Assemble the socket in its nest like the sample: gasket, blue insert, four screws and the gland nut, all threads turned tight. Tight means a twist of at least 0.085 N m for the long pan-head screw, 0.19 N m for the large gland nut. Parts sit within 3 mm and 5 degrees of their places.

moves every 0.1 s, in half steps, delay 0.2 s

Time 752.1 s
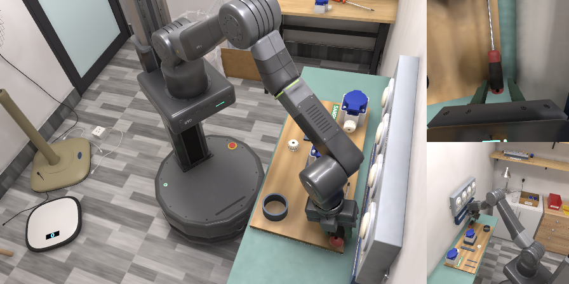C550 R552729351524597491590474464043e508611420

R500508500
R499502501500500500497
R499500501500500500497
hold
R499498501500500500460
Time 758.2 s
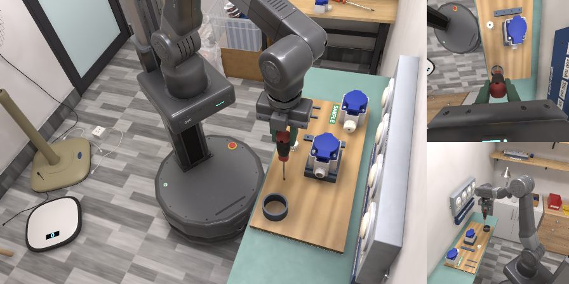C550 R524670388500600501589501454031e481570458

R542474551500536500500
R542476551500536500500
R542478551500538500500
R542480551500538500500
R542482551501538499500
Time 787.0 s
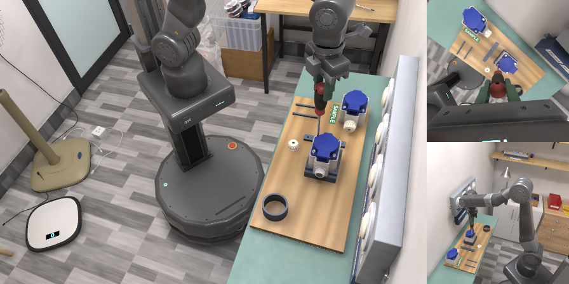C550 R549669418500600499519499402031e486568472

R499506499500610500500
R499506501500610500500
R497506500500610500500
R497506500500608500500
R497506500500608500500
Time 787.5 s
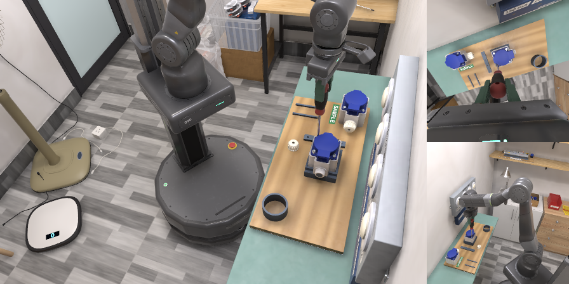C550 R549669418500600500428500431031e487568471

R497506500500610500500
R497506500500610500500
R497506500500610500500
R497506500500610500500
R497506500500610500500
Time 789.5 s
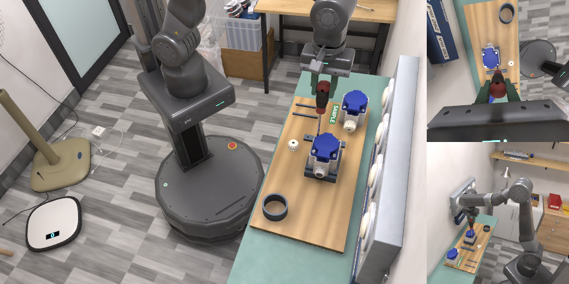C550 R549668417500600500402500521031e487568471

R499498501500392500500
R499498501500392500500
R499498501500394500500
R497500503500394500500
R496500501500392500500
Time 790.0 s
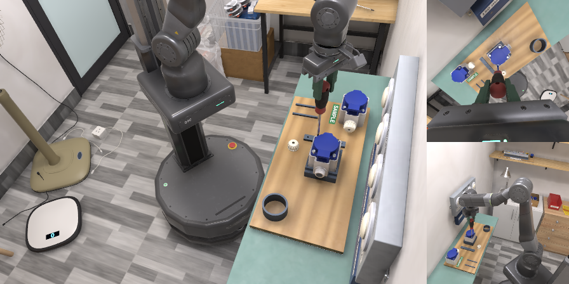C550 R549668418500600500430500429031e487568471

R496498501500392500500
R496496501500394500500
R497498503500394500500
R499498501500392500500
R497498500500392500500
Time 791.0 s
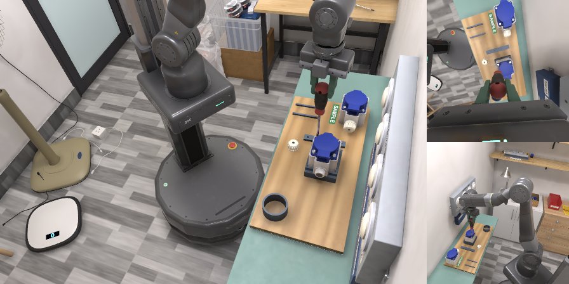C550 R549668418500600500594500465031e486568472

R496506501500438500500
R499510501500482500500
R497508503500530500500
R497506503500566500500
R499506501500582500500
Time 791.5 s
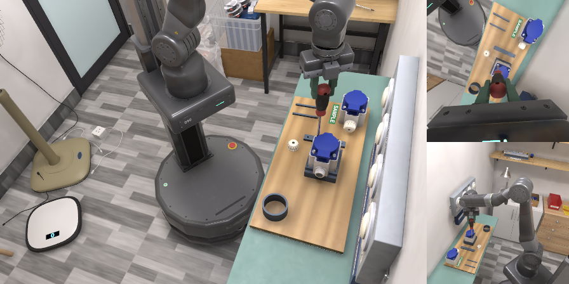C550 R549669418500600500600500503031e486568471

R499506501501586501500
R499506501500588500500
R499506501500582500500
R497506500500552500500
hold
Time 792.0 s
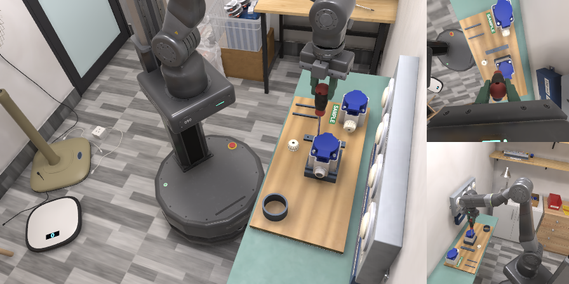C550 R549669418500600499575499434031e487568471

hold
hold
R499506501500516500500
R499506501500532500500
R499508501500538500500
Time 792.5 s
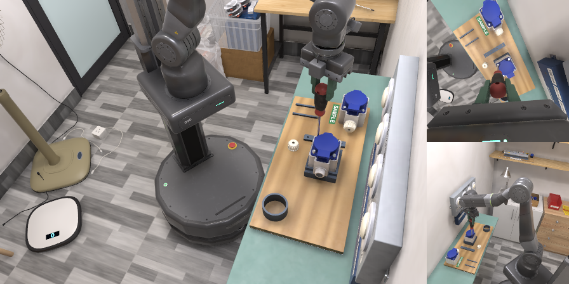C550 R549669418500600499566499425031e487568471

R497508500500538500500
R497506500500538500500
R497506500500540500500
R499506501500540500500
R499506501500538500500
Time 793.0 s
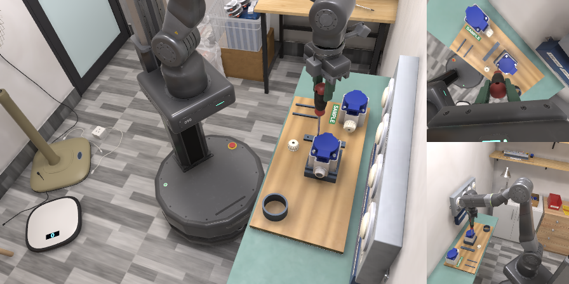C550 R549669418500600499537499407031e487568471

R499506501500538500500
R497506500500538500500
R497506500500538500500
R497506500501538501500
R499506499501538501500
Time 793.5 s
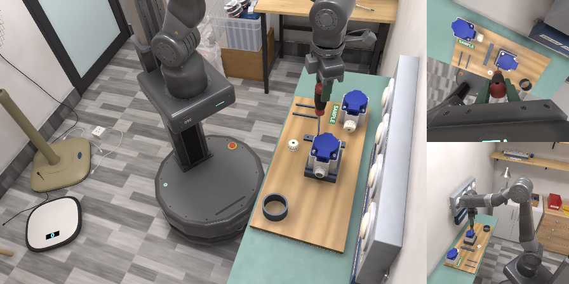C550 R549669418500600499504499400031e487568471

R499506501500540500500
R499506501500540500500
R499506501500538500500
R497506500500538500500
R497506500500538500500
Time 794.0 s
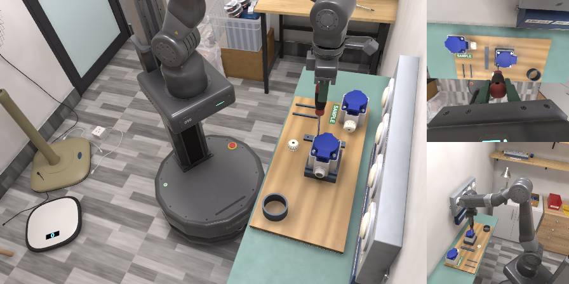C550 R549669418500600499470499405031e487568471

R497506500500538500500
R497506500500538500500
R497506500500530500500
R497506500500520500500
R499506501500516500500
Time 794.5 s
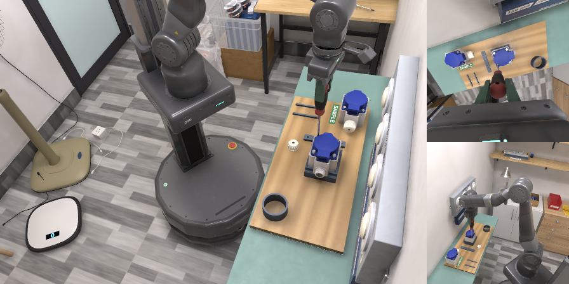C550 R549669418500600500442500419031e487568471

R499498501500500500500
hold
hold
R497500500
hold
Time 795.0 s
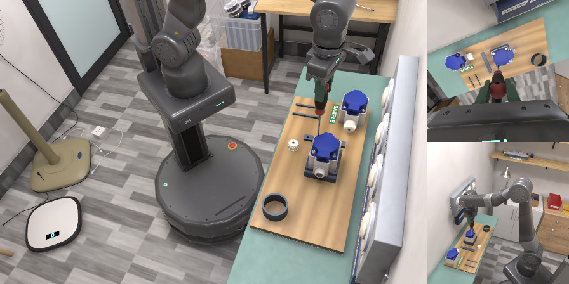C550 R549669418500600500440500420031e487568471

hold
R499502501500510500500
R500506500500524500500
R500508500500532500500
R497508500501536499500
R497508500501528499500
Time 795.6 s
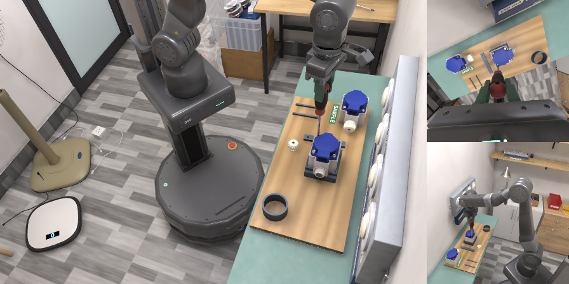C550 R549669417500600500432500427031e487568471

R499508501500516500500
hold
hold
R497508500501504499500
R497508500501518499500
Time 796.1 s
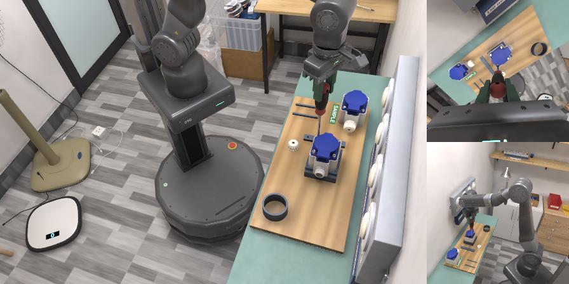C550 R549669417500600500422500438031e487568471

R499508501500532500500
R499508501500538500500
R499508501500540500500
R497508500500540500500
R499498499500492500500
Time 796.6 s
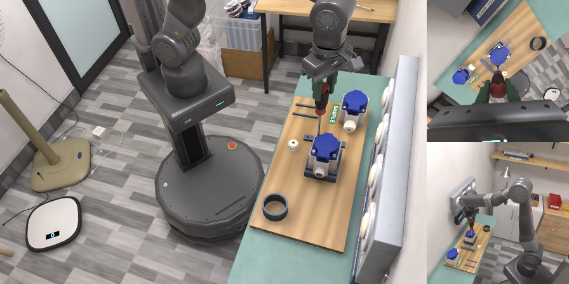C550 R549669417500600500411500454031e487568471

hold
R499500501500490500500
hold
hold
R499504501500514500500
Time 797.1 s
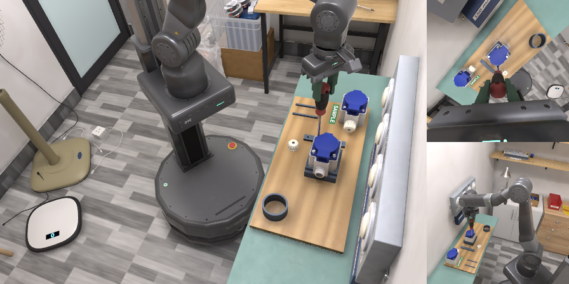C550 R549669417500600500411500454031e487568471

R499506501500528500500
R499508501500534500500
R497508500501534499500
R497508500501526499500
hold
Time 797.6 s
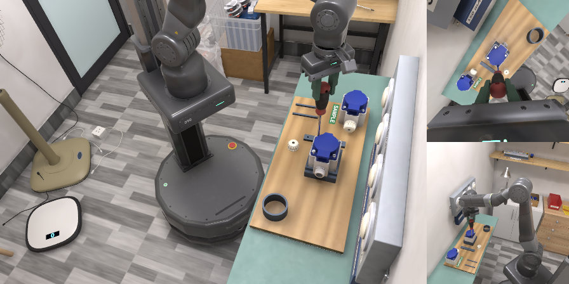C550 R549669417500600499405500470031e487568471

hold
R499500501500496500500
R499490501500486500500
R499474501500482500500
R499464501500478500500
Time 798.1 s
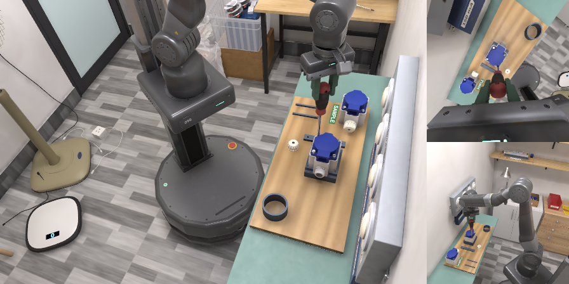C550 R549669417500600500404500473031e487568471

R497474500500448500500
R496490501500410500500
R499498501500392500500
R499498501500388500500
R499498501500388500500
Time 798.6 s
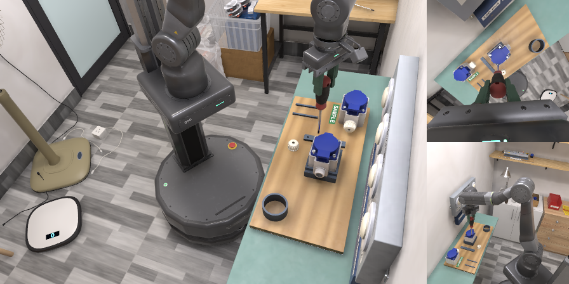C550 R549664417500600500430500428031e485567472

R497498500500388500500
R497498500500388500500
R497498500500390500500
R499498501500390500500
R497498503500388500500
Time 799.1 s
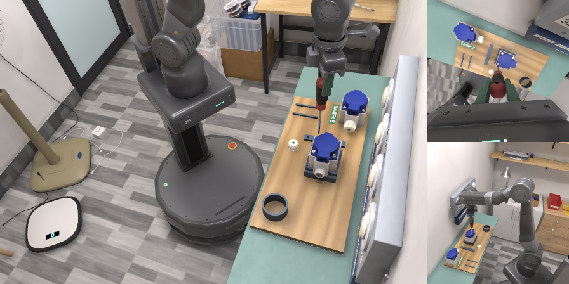C550 R549664417500600500527500404031e485567472

R497500503500388500500
R497498497500394500500
R505496482500422500500
R513496466500452500500
R516496458499466499500
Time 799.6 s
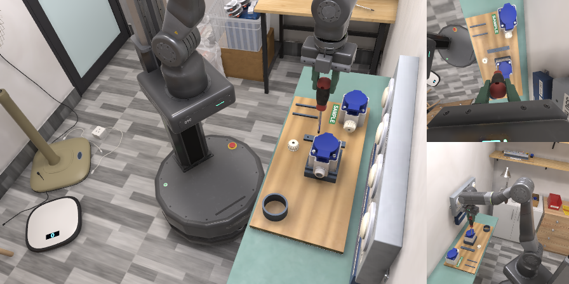C550 R550664417499600500595501470031e486568471

R517496454499468499500
R516494455500468500500
R516496458500468500500
R513500464499470499500
R509504472499470499500
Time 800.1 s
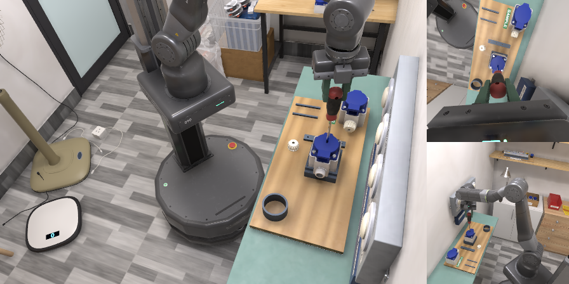C550 R555663405499600500600501502031e493572464

R503510486500470500500
R499512496500474500500
R499508501499484499500
hold
hold
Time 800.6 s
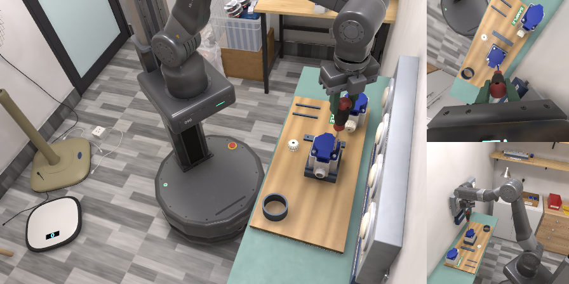C550 R557666400500600500596500528031e495574461

R497498500
hold
hold
R497504500
R497508500
R499512499
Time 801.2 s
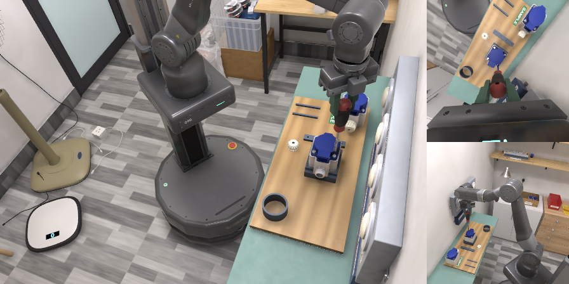C550 R557666400500600500596500529031e495574461

R499510499501506501500
R497506500501542501500
R496504501500582500500
R494504503500602500500
R497504503500606500500
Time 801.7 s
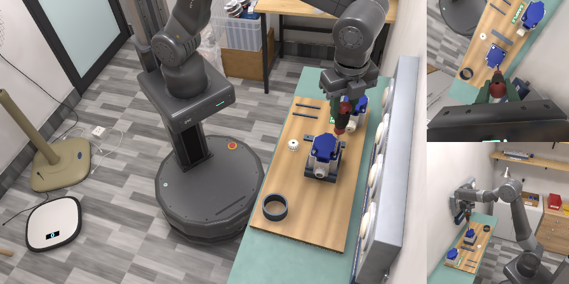C550 R557668399500600500600500508031e496575460

R497504503501606501500
R497504503501606501500
R497504503500606500500
R497504503500606500500
R497504503500606500500
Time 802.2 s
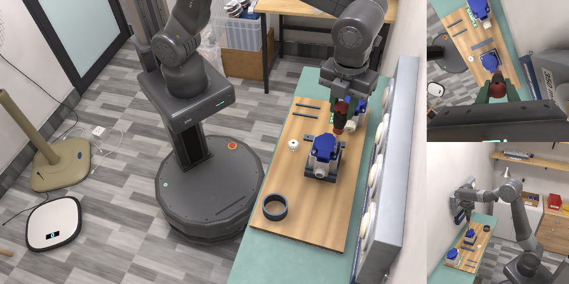C550 R557668400500600500563500422031e496575461

R497504503500606500500
R499504501500606500500
R499504501501606499500
R499504501501606499500
R499504501500606500500
